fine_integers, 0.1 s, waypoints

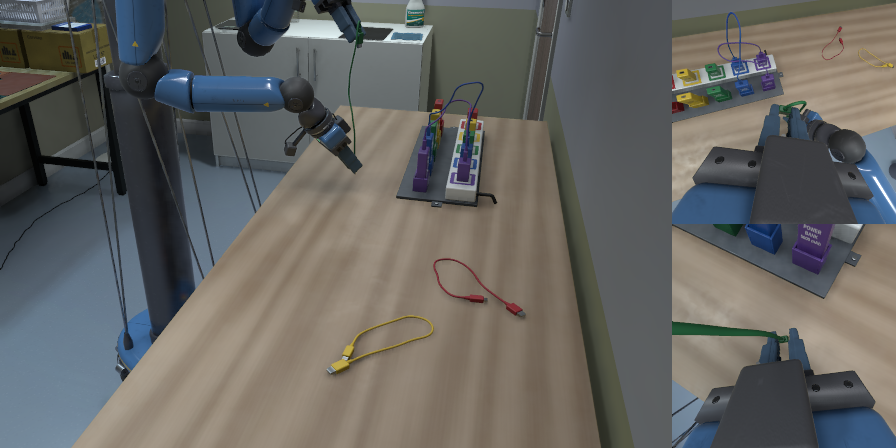R 446 -71 918, 48 36 -80, 62 -79 1, 17. L 435 -16 1201, 58 -27 -77, -42 -91 0, 16. Base. Camera 725 -1372 1478, -21 85 -48, 97 24 0
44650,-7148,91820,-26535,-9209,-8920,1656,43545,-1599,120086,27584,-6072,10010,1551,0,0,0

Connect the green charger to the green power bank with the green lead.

44608,-7202,91825,-26538,-9208,-8930,0,43610,-1607,120136,27573,-6169,10077,0,0,-12,-5
